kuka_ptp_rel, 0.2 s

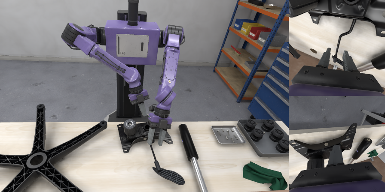R joints 112 13 56 102 67 44 -107, 516 60 80, 39 33 -86, -27 93 24, 0. L joints 119 -9 8 65 15 -26 19, 714 91 91, 49 -19 -85, -6 97 -25, 40. Torso joints 665. Camera 1212 -45 723, -79 11 -60, 8 99 8

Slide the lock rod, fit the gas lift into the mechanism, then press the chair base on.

R: PTP_REL {A1 -0.82, A2 -0.47, A3 -0.37, A4 -0.47, A5 -0.97, A6 -0.45, A7 0.88}
R: GRIP(0.3)
L: PTP_REL {A1 -1.44, A2 -0.11, A3 -0.18, A4 -1.37, A5 -0.19, A6 0.61, A7 -0.27}
L: GRIP(37.0)
